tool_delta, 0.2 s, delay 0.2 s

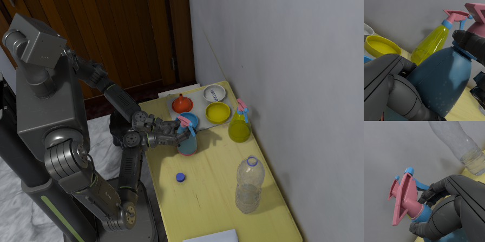R -93 1215 851, 70 1 72, 72 -3 -70, 27, tips 13 18 104, 20 58 105, 5 59 105, -8 36 47, -18 35 43. L -90 1307 854, 62 26 -74, -77 0 -64, 71, tips 13 4 104, 17 -82 106, 4 -78 105, -10 -80 102, -23 -78 91. Base. Camera 2083, -7 81 58, 100 8 0

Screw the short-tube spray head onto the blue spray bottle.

R499500501500500500503t500499500i500503500m500501500r500500500l500500500 L500500500500500500485t499469500i500512502m500508499r501504500l500500500 B500500500
